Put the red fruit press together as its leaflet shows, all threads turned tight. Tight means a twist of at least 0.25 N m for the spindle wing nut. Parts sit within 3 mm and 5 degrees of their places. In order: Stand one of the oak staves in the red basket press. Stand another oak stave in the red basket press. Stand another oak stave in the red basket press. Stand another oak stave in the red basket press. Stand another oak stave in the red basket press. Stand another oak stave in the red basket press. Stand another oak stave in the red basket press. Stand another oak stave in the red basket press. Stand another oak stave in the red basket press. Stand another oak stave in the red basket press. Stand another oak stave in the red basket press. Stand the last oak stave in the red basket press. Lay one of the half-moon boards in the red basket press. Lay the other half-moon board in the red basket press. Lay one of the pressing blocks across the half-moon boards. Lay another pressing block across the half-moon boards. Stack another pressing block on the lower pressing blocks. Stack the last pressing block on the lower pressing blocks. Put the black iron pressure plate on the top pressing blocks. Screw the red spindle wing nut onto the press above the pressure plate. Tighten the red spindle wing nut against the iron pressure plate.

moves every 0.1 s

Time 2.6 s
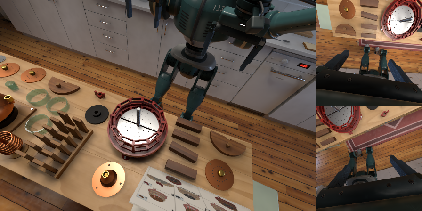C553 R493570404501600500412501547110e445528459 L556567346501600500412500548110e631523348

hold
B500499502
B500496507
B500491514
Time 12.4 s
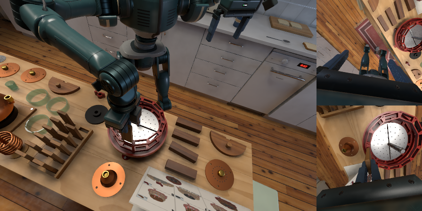C553 R485610308500600500535500594011e428548355 L566567380500600500406500467110e615523436

R500523500
R500528500
R500531500499499499500
R500529500
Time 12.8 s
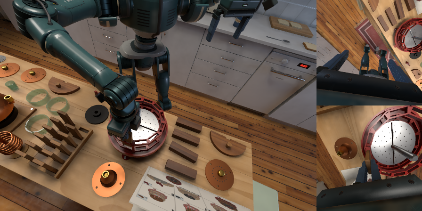C553 R485622308500600500535500594011e428553354 L566567380500600500406500467110e615523436

R500523500
R501518500
R501514500
R501507500
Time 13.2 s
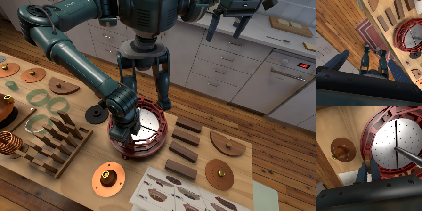C553 R485630308500600500535500594011e428557353 L566567380500600500406500467110e615523436

hold
hold
R501502500501500500513
hold
R500501500500500500500
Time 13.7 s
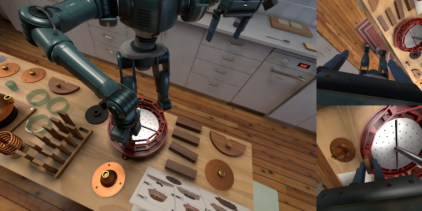C553 R485631308500600500535499594024e429558353 L566567380500600501406500467110e615523436

hold
R499498500
R500493499
R500486500
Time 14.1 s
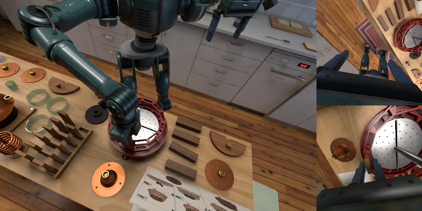C553 R485630308500600500535500594024e429557353 L566567380500600500406500467110e615523436

R497477501500500500503
R492471501e491484505
R479475504500501500500
R465485507
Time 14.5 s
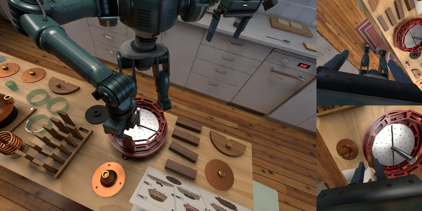C553 R483620309501600500535500594027e424552355 L566567380500600501406500467110e615523436

R454495508
R450503509
R449509510500501501500
R450512510
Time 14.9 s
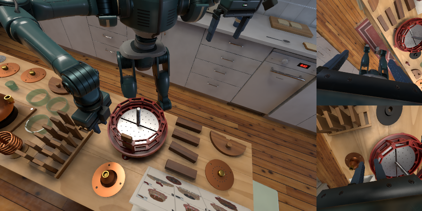C553 R463619313501600500535500594027e406553364 L566567380500600500406500467110e615523436

R450514510
R451515510501501501500e469508524
R454515510e473506524
R460514508
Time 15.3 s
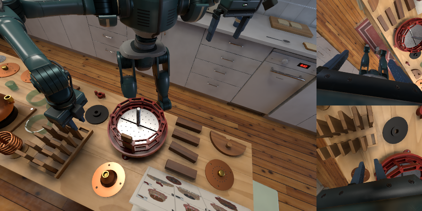C553 R439626319500600500537500593027e392557375 L566567380500600500406500467110e615523436

R471511506
R482507504
R491503501
hold
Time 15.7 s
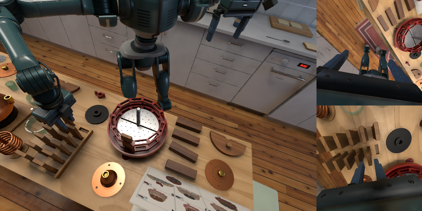C553 R430629321500600500537500593027e387559380 L566567380500600500406500467110e615524436

R500500500
hold
hold
R501505500500501500500
R501511500
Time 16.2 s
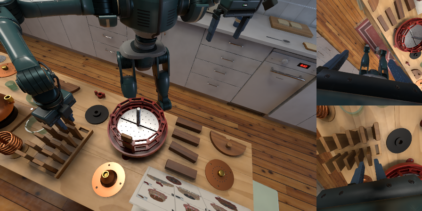C553 R431630321500600500537500593027e388560379 L566567380500600500406500467110e615524436

R500518500
R500522501500500499500
R501519500
R501512500499500500473
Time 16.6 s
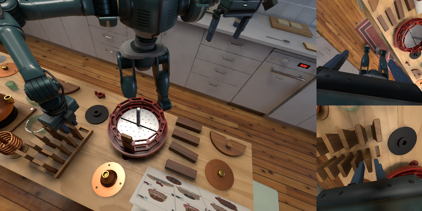C553 R431638321501600500538499593027e388561378 L566567380500600500406500467110e615524436

R500507500
hold
hold
hold
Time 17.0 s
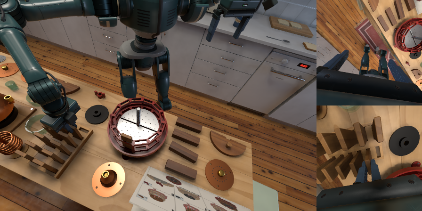C553 R431640321500600500538500593011e389562378 L566567380500600500406500467110e615524436

R500494500
R500486500
R502473499500498500500
R505462499500496500500
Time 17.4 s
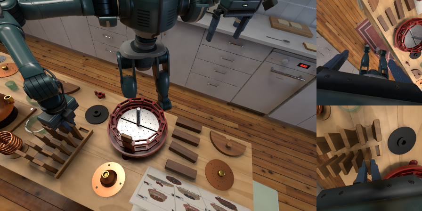C553 R431634321500600500537500593011e388561379 L566567380500600501406500467110e615524436

R512456498500493500500
R520454497501492500500e509484492
R528457495501491500500e516480486
R534462494500491500500
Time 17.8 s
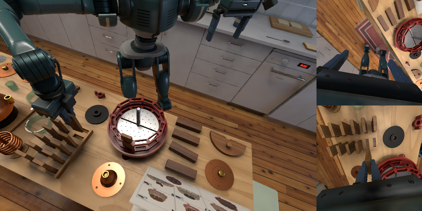C553 R439614319501600500525500597011e391554376 L566567380500600500406500467110e615523436

R540468493500491500500
R543472492500491500500
R545476492500491500500
R547479492500491500500
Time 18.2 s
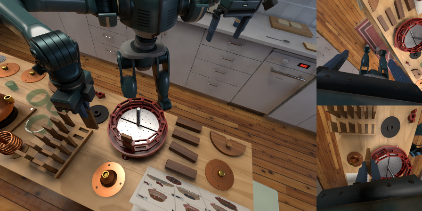C553 R457601315500600500512500599011e403547367 L566567380500600501406501467110e615523436

R548483492500491500500
R550487492500491499500
R551491491500491499500
R551496491500491500500e546493486
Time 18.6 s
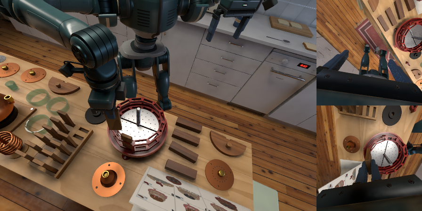C553 R479595311500600501498499600011e421544358 L566567380500600500406501467110e615523436

R549504492499491500500
R544512493499492500500
R530521495500494499500
R516527497500495499500
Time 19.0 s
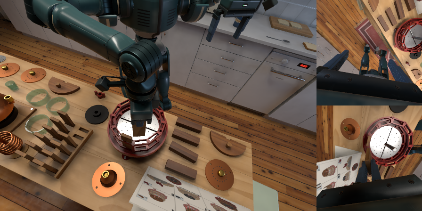C553 R496598308500600500487500599011e438545354 L566567380500600500406500467110e615523436

R505525499
R500517499
R499508500
hold
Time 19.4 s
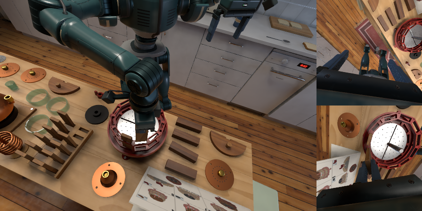C553 R498608307501600500484500599011e439549353 L566567380500600500406500467110e615523436

hold
hold
R500504499
R500510499
R500516499
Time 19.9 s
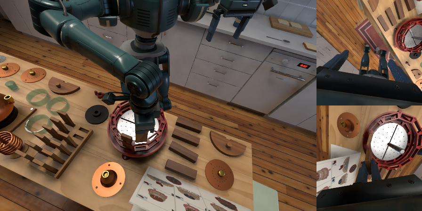C553 R498610307501600500484500599011e439550352 L566567380500600500406500467110e615523436

R500521500
R500528500
R500533500
R500530500
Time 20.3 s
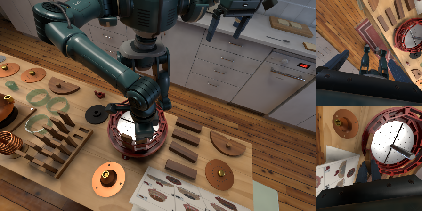C553 R498619307500600500484500599011e439555351 L566567380500600500406500467110e615523436

R500524500
R500518500
R500514500
R500508500500499500500
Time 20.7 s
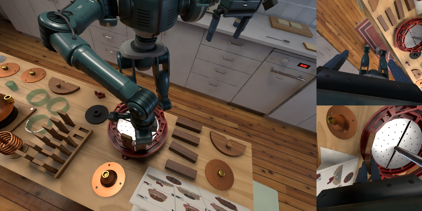C553 R498630307500600500484500599011e440559351 L566567380500600500406500467110e615523436

hold
hold
R500501500500500500513
hold
